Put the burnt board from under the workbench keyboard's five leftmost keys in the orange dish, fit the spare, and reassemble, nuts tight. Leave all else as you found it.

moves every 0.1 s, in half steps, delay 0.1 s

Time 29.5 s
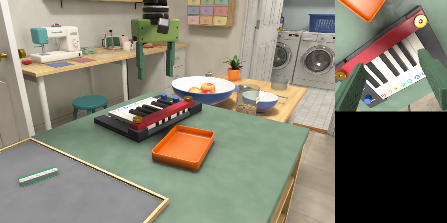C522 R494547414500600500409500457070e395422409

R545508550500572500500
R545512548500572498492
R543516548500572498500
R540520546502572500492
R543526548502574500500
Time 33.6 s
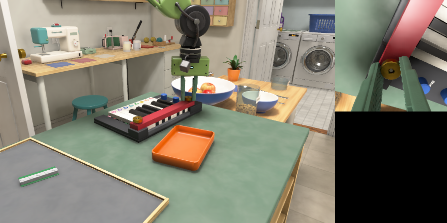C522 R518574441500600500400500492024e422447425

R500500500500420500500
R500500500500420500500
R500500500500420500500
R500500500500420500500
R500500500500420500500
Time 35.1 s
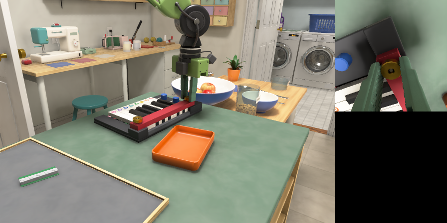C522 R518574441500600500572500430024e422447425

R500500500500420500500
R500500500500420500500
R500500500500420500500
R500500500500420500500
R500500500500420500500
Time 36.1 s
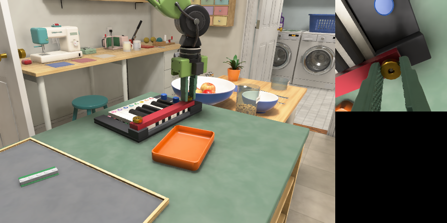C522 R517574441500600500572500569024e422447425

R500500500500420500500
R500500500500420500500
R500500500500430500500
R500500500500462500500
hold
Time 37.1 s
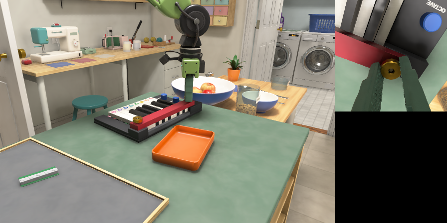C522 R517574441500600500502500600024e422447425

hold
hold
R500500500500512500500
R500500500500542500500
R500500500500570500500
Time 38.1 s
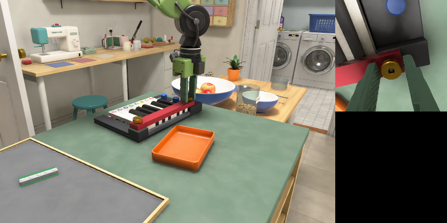C522 R517574441500600500571500571033e422447425

R500500500500582500500
R500500500500580500500
R500500500500580500500
R500500500500582500500
R500500500500582500500
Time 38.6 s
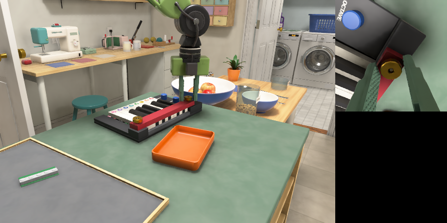C522 R518574441500600500600500501033e422447425

R500500500500582500500
R500500500500580500500
R500500500500580500500
R500500500500582500500
R500500500500582500500
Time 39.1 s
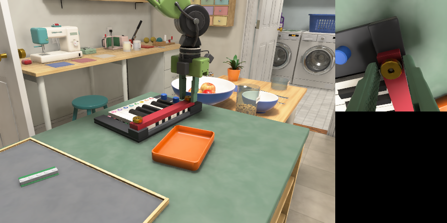C522 R518574441500600500572500430033e422447425

R500500500500582500500
R500500500500582500500
R500500500500580500500
R500500500502580500500
R500500500502582500500
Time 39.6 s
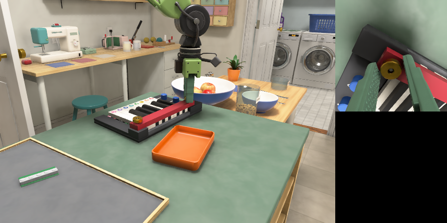C522 R517574441500600499502499400033e422447425

R500500500500582500500
R500500500500582500500
R500500500500582500500
R500498500500580500500
R500500500500580500500
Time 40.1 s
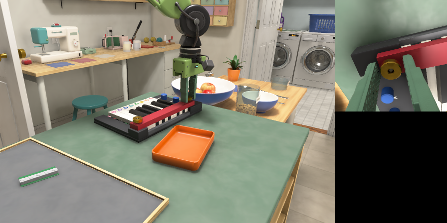C522 R517574441500600500430500428033e422447425

R500500500500582500500
R500500500500582500500
R500500500500580500500
R500500500500580500500
R500500500500582500500
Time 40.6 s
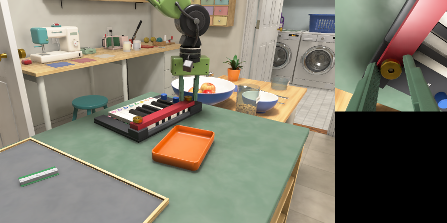C522 R517574441500600500400500497033e422447425

R500500500500582500500
R500500500500582500500
R500500500500582500500
R500500500500582500500
R500500500500580500500
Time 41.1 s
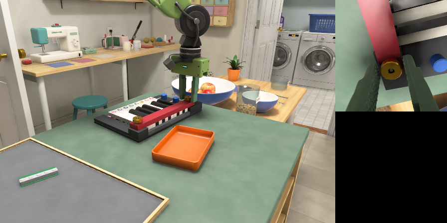C522 R517574441500600500427500569033e422447425

R500500500500564500482
R500500500500534500500
hold
hold
hold
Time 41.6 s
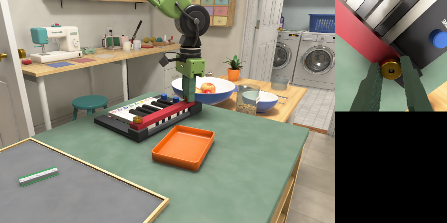C522 R517574441500600500466500594026e422447425

hold
R500500500500484500500
R500500500500452500500
R500500500500426500500
R500500500500418500500
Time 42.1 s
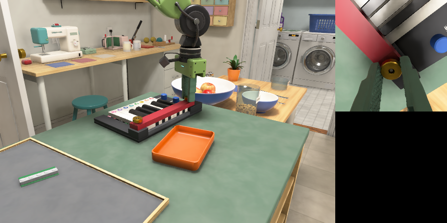C522 R517574441500600500450500587025e422447425

R500500500500420500500
R500500500500420500500
R500500500500418500500
R500500500500418500500
R500500500500418500500
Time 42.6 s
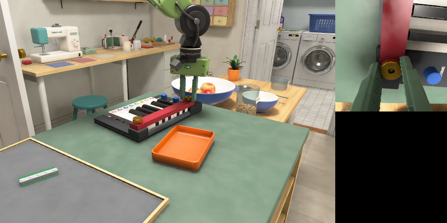C522 R517574441500600500404500527025e422447425

R500500500500418500500
R500500500500420500500
R500500500500420500500
R500500500500418500500
R500500500500418500500
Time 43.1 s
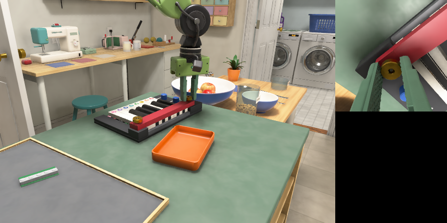C522 R518574441500600500413500452025e422447425

R500500500500418500500
R500500500500418500500
R500500500500420500500
R500500500500420500500
R500500500500418500500
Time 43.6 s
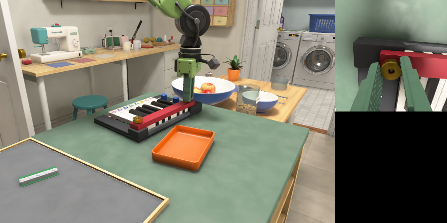C522 R518574441500600500472500404025e422447425

R500500500500418500500
R500500500500418500500
R500500500500418500500
R500500500500420500500
R500500500500420500500
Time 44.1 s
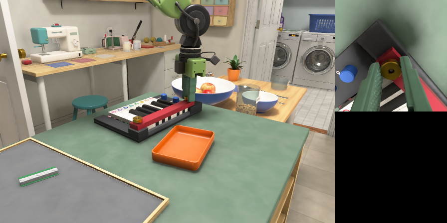C522 R518574441500600500548500412025e422447425

R500500500500418500500
R500500500500418500500
R500500500500418500500
R500500500500418500500
R500500500500420500500
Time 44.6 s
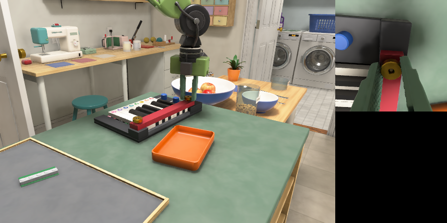C522 R518574441500600500596500471025e422447425

R500500498500420500500
R500500498500418500500
R500500500500418500500
R500500500500418500500
R500500500500418500500
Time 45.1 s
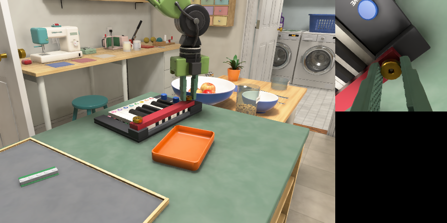C522 R517574441500600500588500547025e422447425

R500500500500420500500
R500500500500420500500
R500500500500418500500
R500500500500418500500
R500500500500440500500
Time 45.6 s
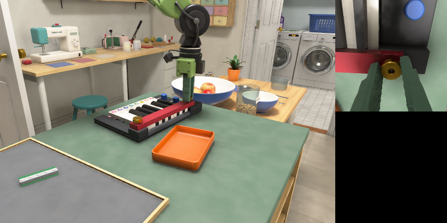C522 R517574441500600500530500595025e422447425

R500500500500474500500
hold
hold
R500500500500500500510
R500500500500500500507
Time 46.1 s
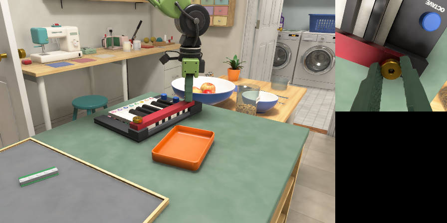C522 R517574441500600500504500600025e422447425

hold
hold
R500500500500508500500
R500500500500538500500
R500500500500568500500
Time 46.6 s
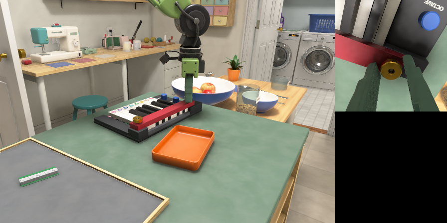C522 R517574441500600500510500600032e422447425

R500500500500580500500
R500500500500582500500
R500500500500580500500
R500500500500580500500
R500500500500582500500
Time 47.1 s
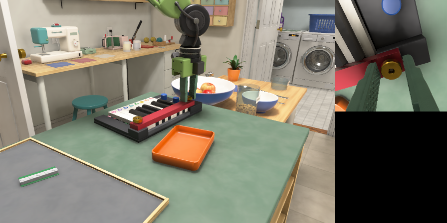C522 R517574441500600500575500566032e422447425

R500500500500582500500
R500500500500582500500
R500500500500580500500
R500500500500580500500
R500500500500582500500
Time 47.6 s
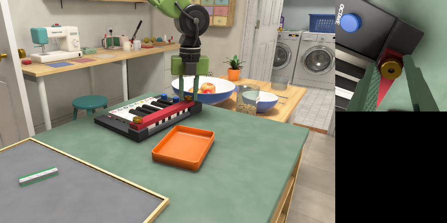C522 R517574441501600500600499494032e422447425

R500500500500582502500
R500500500500580502500
R500500500500580500500
R500498500500582498500
R500500500500582500500
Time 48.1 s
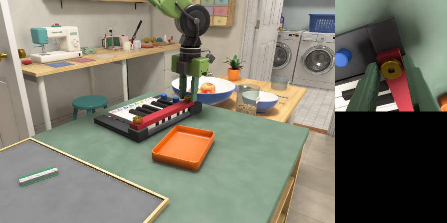C522 R517574441500600500567500425032e422447425

R500500500500582500500
R502500500500580500500
R500500500500580500500
R500502500500582500500
R500500500500582500500
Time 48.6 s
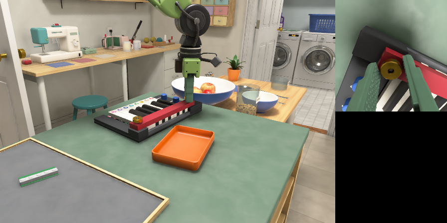C522 R518574441500600500495500400032e422447425

R500498500500580500500
R500500500500580500500
R500500500500582500500
R500500500500582500500
R500500500500582500500
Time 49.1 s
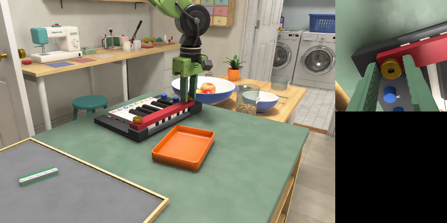C522 R518574441500600500426500433032e422447425

R500500500500580500500
R500500500500580500500
R500500500500582500500
R500500500500582500500
R500500500500580500500
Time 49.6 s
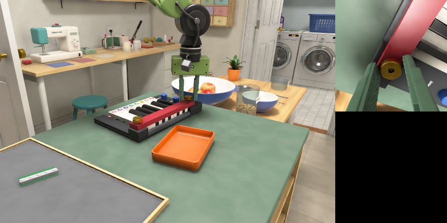C522 R517574441500600500400500504032e422447425

R500500500500580500500
R500500500500582500500
R500500500500582500500
R500500500500582500500
R500500500500580500500
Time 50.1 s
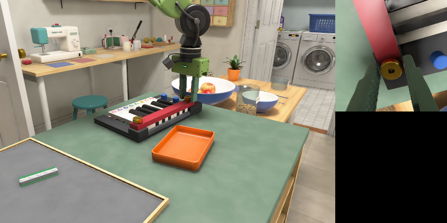C522 R517574441500600500432499573032e422447425

R500500500500568500483
R500500500498536500500
R500500500498510500500
hold
hold
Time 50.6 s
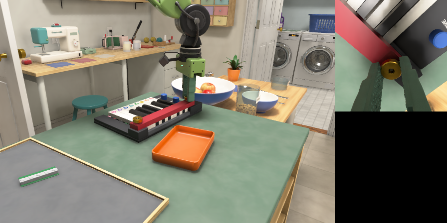C522 R517574441500600500465500594024e422447425

hold
R500500500500486500500
R500500500500454500500
R500500500500430500500
R500500500500420500500
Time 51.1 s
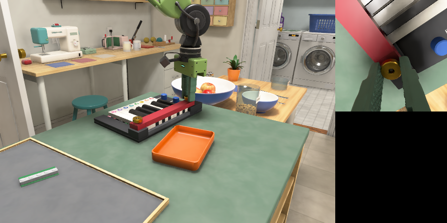C522 R517574441500600500445500583024e422447425

R500500500500418500500
R500500500500418500500
R500500500500420500500
R500500500500420500500
R500500500500418500500
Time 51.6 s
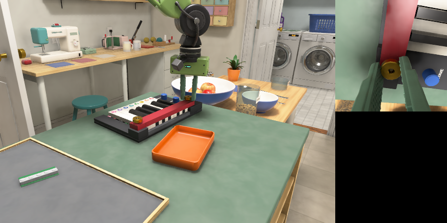C522 R518574441500600500402500521024e422447425

R500500500500418500500
R500500500500418500500
R500500500500418500500
R500500500500420500500
R500500500500420500500
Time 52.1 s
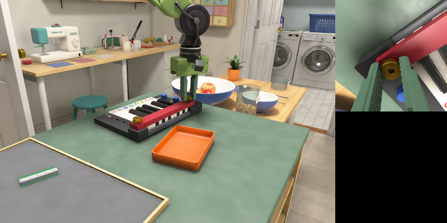C522 R518574441500600500416500446024e422447425

R500500500500418502500
R500500500500418502500
R500500500500418500500
R500500500500418500500
R500500500500420500500
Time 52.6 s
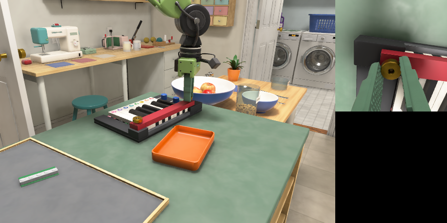C522 R518574441500600500479500402024e422447425

R500500500500420500500
R500500500500418500500
R500500500500418500500
R500500500500418500500
R500500500500418500500
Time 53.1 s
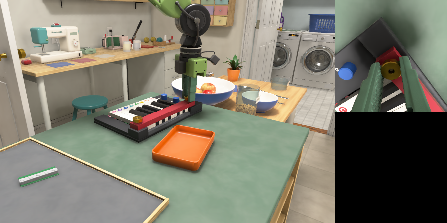C522 R518574441500600500553500415024e422447425

R500500500500420500500
R500500500500420500500
R500500500500418500500
R500500500500418500500
R500500500500418500500
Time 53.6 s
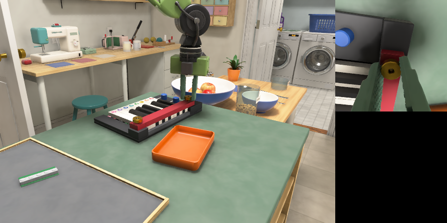C522 R518574441500600500597500477024e422447425

R500500500500418500500
R500500500500420500500
R500500500500420500500
R500500500500418500500
R500500500500418500500
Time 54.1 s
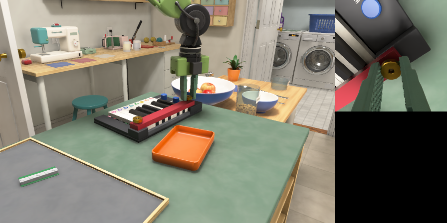C522 R517574441500600500585500552024e422447425

R500500500500418500500
R500500500500418500500
R500500500500420500500
R500500500500420500500
R500500500500438500500
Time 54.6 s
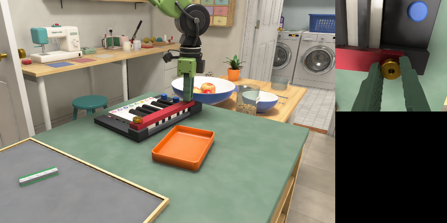C522 R517574441500600500524500597024e422447425

R500500500500470500500
hold
hold
R500500500500500500510
R500500500500500500508
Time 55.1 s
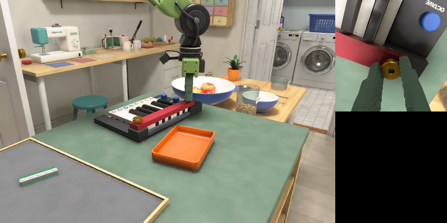C522 R517574441500600500504500600024e422447425

hold
hold
R500500500500506500500
R500500500500534500500
R500500500500566500500
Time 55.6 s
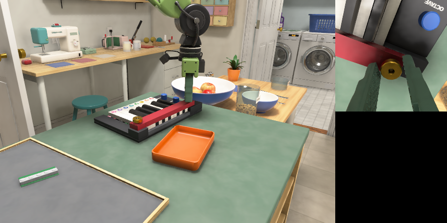C522 R517574441500600500509500600032e422447425

R500500500500580500500
R500500500500580500500
R500500500500580500500
R500500500500582500500
R500500500500582500500
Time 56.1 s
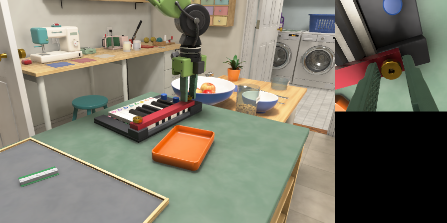C522 R517574441500600500574500567032e422447425

R500500500500580500500
R500500500500580500500
R500500500500582500500
R500500500500582500500
R500500500500580500500
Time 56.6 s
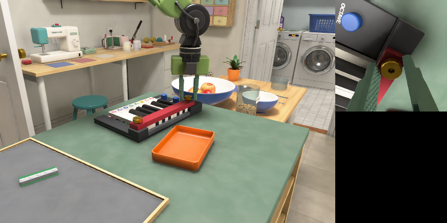C522 R517574441500600500600500495032e422447425

R500500500500580500500
R500500500500582500500
R500500500500582500500
R500500500500582500500
R500500500500580500500
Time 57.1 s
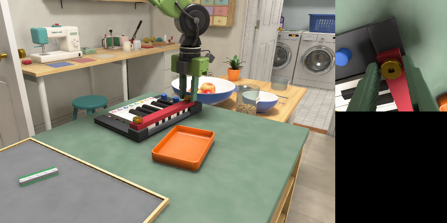C522 R517574441500600500568500426032e422447425

R500500500500580500500
R500500500500582500500
R500500500500582500500
R500500500500580500500
R500500500500580500500
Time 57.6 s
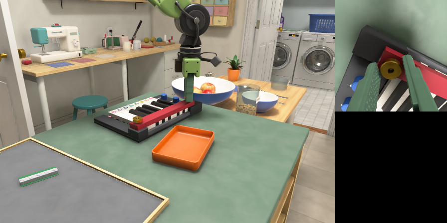C522 R517574441500600500497500400032e422447425

R500500500500582500500
R500500500500582500500
R500500500500580500500
R500500500500580500500
R500500500500582500500
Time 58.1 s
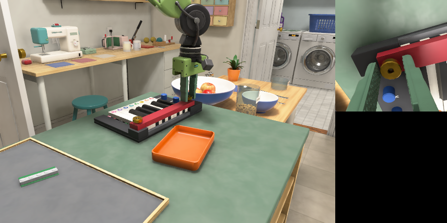C522 R517574441500600500428500431032e422447425

R500500500500582500500
R500500500500582500500
R500500500500580500500
R500500500500580500500
R500500500500582500500
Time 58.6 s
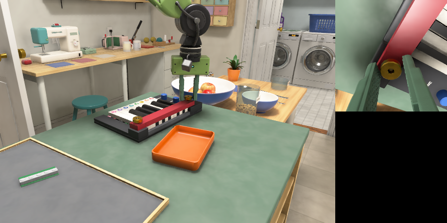C522 R517574441499600500400499502032e422447425

R500500500500582498500
R500500500500580498500
R500498500500580500500
R500500500500582500500
R500500500500582500500
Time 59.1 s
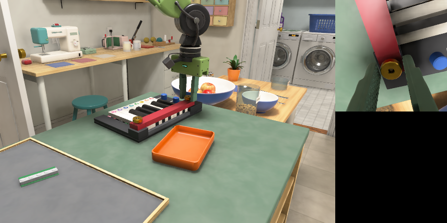C522 R517574441500600500430500572032e422447425

R500500500500570500483
R500500500500540500500
hold
hold
hold
